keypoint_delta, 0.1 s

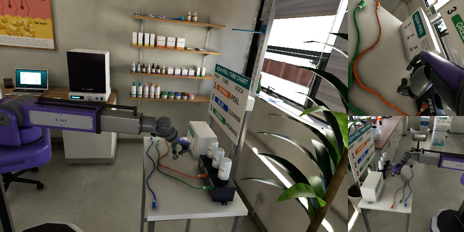R 86 585 918, 19 97 -14, 59 0 81, 10, tips 18 27 104, 18 68 105, 7 36 87, -9 32 79, -18 32 70. Base. Camera 1523, 3 37 93, 100 -9 0

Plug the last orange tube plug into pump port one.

R500498539477504518477504506t500500500i500499500m500500500r500500499l500501500 B500500500
